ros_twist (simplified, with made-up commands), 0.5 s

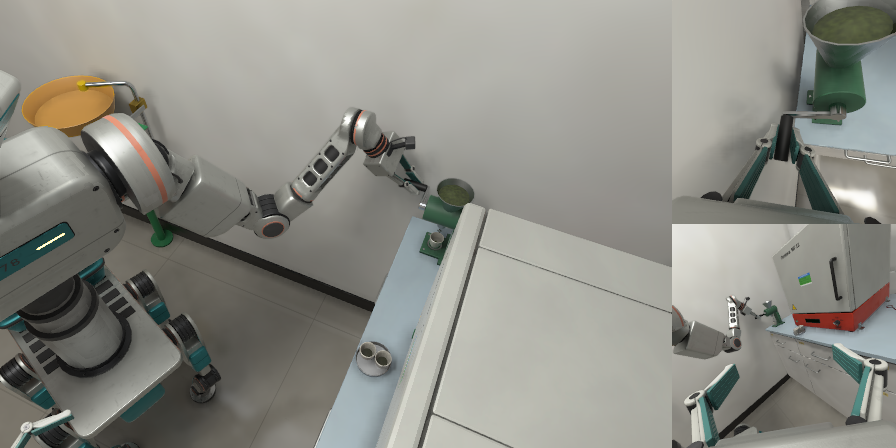R 467 -86 204, 21 96 -17, 96 -24 -15, 144. L 440 841 131, 46 46 -76, 32 -88 -35, 20. Camera 839 61 1024, -40 47 -79, 72 69 4

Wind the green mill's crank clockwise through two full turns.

right_twist: {linear: {x: 0.000, y: 0.000, z: 0.000}, angular: {x: 0.00, y: 0.00, z: 0.00}}
right_gripper: {position: 0.144}
left_twist: {linear: {x: 0.046, y: -0.125, z: 0.111}, angular: {x: 0.00, y: 0.00, z: 0.00}}
left_gripper: {position: 0.014}
